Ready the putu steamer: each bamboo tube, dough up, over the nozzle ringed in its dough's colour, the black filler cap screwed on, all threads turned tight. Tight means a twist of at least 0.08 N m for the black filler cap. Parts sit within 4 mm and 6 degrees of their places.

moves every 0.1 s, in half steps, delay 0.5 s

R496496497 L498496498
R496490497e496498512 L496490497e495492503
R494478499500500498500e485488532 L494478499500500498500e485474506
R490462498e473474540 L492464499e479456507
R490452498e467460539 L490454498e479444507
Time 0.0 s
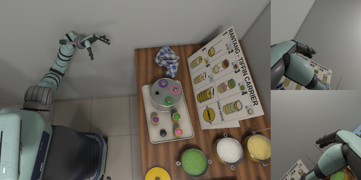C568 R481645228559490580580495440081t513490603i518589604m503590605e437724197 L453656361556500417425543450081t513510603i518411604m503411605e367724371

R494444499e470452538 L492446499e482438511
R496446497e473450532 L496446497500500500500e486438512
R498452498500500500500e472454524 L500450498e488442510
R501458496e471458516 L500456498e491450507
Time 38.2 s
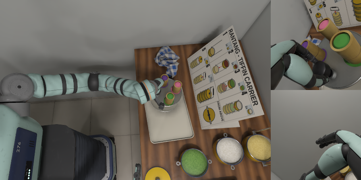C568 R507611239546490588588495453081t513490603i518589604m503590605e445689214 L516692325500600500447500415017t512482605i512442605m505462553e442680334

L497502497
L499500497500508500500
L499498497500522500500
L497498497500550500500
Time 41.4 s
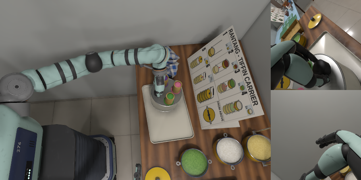C568 R507611239546490588588495453081t513490603i518589604m503590605e445689214 L516697325500600502469499595020t514483605i512438606m505462553e440664353

L499496497499396497500
L499496497499396497500
L499496497500396500500e537518451
L499496497502394501500m500500501
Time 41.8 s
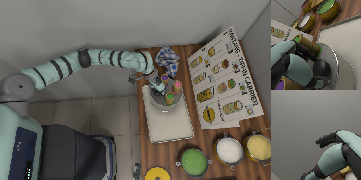C568 R506611239546490588588495453081t513490603i518589604m503590605e445689214 L516697325500600501410499543024t513486605i512435606m505464559e429670361

L499494497502394501500
L499496497502396501500
L499496496504402501500t500497500i501505500
L497496495504440501500t500495500i501507500
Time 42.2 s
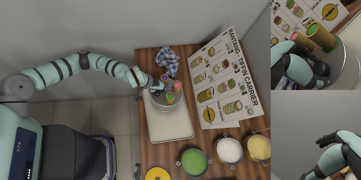C568 R507611239546490588588495453081t513490603i518589604m503590605e445689214 L516697325500600499406500465024t513486605i512435606m505464562e432672356

L496498494504480501500t500495500i500507500
Lt500495500i500505500
L496496499502506501500t500499499i500503499
L496496499500540500500t500495499i501507498m500500499
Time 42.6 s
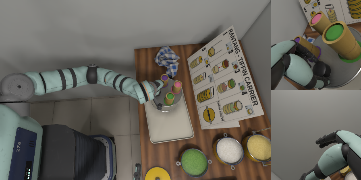C568 R507611239546490588588495453081t513490603i518589604m503590605e445689214 L516696326501600499459499409023t513486605i512436606m505464562e443678335

L496496499499578502500t500491498i501511497m500500497
L496496501499596502500t500489498i501513497
L496496501500600500500m500500497
L496496499500602500500m500500497
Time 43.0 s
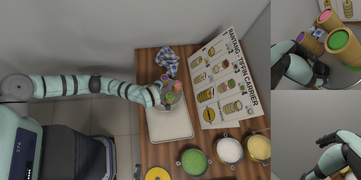C568 R507611238546490588588495453081t513490603i518589604m503590605e445689214 L516696325501600500462501408018t513482605i513440606m505464562e444679332

L496496499500602500500
L497496501498600499500m500500497
L497496501497600501500
L497496501498598499500
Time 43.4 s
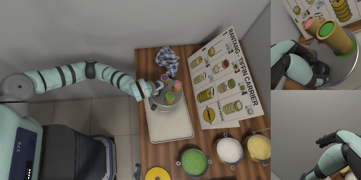C568 R507611239546490588588495453081t513490603i518589604m503590605e445689214 L516697325500600501410500455016t514481604i512442605m505464559e435673352

L499496502498598499500t498490498i502512497m500500498e515494492
L499496502500600500500
L500496500500600500500
L500496500500600500500m500499499
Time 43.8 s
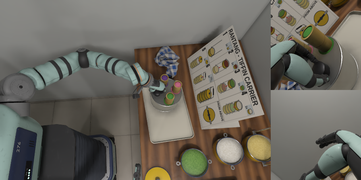C568 R507611239546490588588495453081t513490603i518589604m503590605e445689214 L516697325499600501405499530016t514481605i512442605m505464556e429669361

L500496500500600500500
L500496500500600500500
L501496498500592500500t498492498i501509498
L499494496500556500500t499497500i500503500
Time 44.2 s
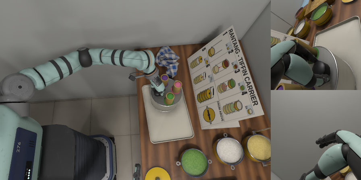C568 R506611239546490588588495453081t513490603i518589604m503590605e445689214 L516697325500600501451499587016t514481605i513442605m505464554e434666358

L499494496500520500500t500501500i500499500
L499496497t500501500i500499500
Lt500502500i500498500
Lt500502500i500498500
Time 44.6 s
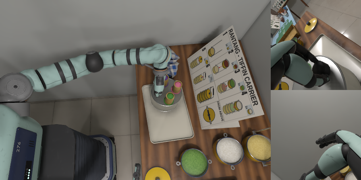C568 R506611239546490588588495453081t513490603i518589604m503590605e445689214 L516697325501600500512500599016t514481605i513442605m505463553e450656344

Lt500504500i500496500
Lt499502500i500496500m500501502
Lm500500505
L495496496t499500500m500501506
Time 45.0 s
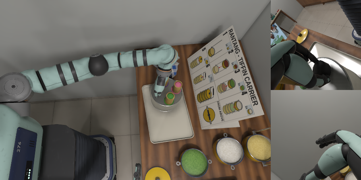C568 R507611239546490588588495453081t513490603i518589604m503590605e445689214 L516697325501600500521500598020t514483605i512440606m505463553e452654341

L493496496t499500500m500500505
Lm500500504
hold
Lm500500502
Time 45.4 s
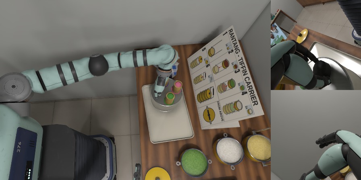C568 R507611239546490588588495453081t513490603i518589604m503590605e445689214 L516697325501600500521500598024t514486605i512436606m505463557e452654341

hold
L497496497500478500500
L496496499502438501500
L496496501500412500500
L496496501498404499500e432546560
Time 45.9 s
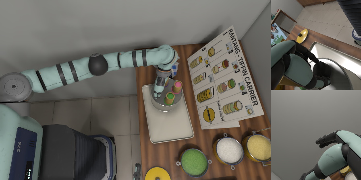C568 R507611239546490588588495453081t513490603i518589604m503590605e445689214 L516697325501600500521500598024t513486605i512435606m505463562e451655341

L496496499498402499500
L499496497499402497500
L499498497499402497500e457516530
L499498497499402497500
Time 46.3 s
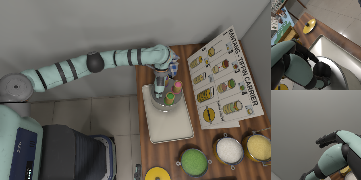C568 R507611239546490588588495453081t513490603i518589604m503590605e445689214 L516697325500600501472499596024t513486605i512435606m505464562e442661352

L499496497499402497500
L497496497499402497500e505510491
L499496497499402497500
L499496497500404500500
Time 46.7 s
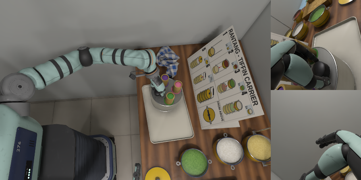C568 R507611239546490588588495453081t513490603i518589604m503590605e445689214 L516697325499600501414499551024t513486605i513435606m505464562e430667361

L499496497502404501500
L499496497502402501500
L499496497502402501500
L499496497502402501500
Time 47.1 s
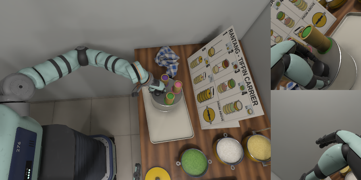C568 R507611239546490588588495453081t513490603i518589604m503590605e445689214 L516697325500600500401500488024t513486605i513435606m505464562e430668360

L497496495502424501500t500494500i500506500
L497496495504464501500
Lt500494500i500506500
L496498499502498501500t500499499i501503499
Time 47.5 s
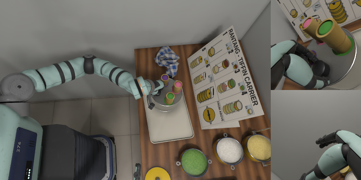C568 R507611239546490588588495453081t513490603i518589604m503590605e445689214 L516697325501600499436500424024t513486605i513435606m505464562e440671348

L496496499500522500500t500496499i501507499m500500499
L497496497499562502500t500492498i501510498m500500497
L496496499499590502500t500490498i501513497
L496496499500598500500m500500497
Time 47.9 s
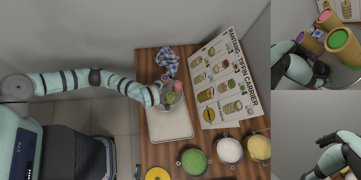C568 R507611238546490588588495453081t513490603i518589604m503590605e445689214 L516697325501600500466500406018t513481605i512439606m505464562e444674338

L496496499500600500500t501490498m500500497
L496496499500600500500
L496496499498600499500m500500497
L496496499498600499500t500490498
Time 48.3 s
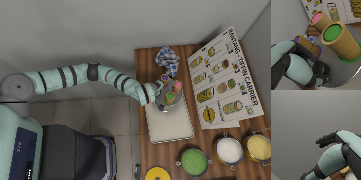C568 R507611239546490588588495453081t513490603i518589604m503590605e445689214 L516697325500600500432500427016t513480604i512440605m505463560e439671348

L498496499498600499500
L498496499498600499500m500500498
L498496499500598500500e525498481
L500496500499598502500
